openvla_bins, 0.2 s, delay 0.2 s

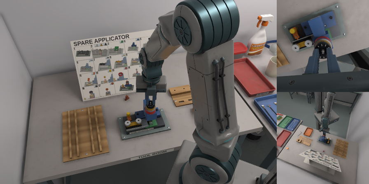R 49 36 936, 2 69 72, 100 0 -3, 15. Base. Camera 1677, -2 -69 -72

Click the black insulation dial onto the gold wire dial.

129 133 134 128 128 128 34 128 128 128
